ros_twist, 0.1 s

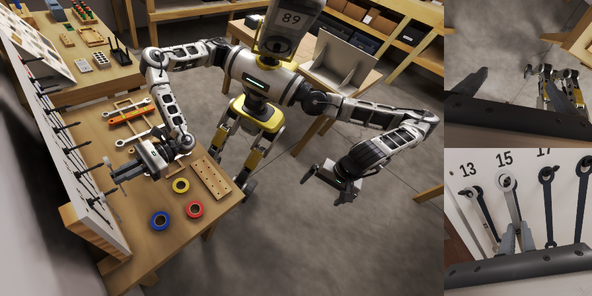R 661 -93 262, 97 -26 0, -26 -97 1, 12. L 286 392 212, 0 0 -100, 0 -100 0, 110. Base. Camera 752 215 760, -56 -25 -79, -57 81 16

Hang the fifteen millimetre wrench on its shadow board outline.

right_twist: {linear: {x: 0.097, y: -0.020, z: 0.000}, angular: {x: 0.01, y: 0.06, z: -0.01}}
right_gripper: {position: 0.000}
left_twist: {linear: {x: 0.000, y: 0.000, z: 0.000}, angular: {x: 0.00, y: 0.00, z: 0.00}}
left_gripper: {position: 0.110}
cmd_vel: {linear: {x: 0.000, y: 0.000}, angular: {z: 0.00}}
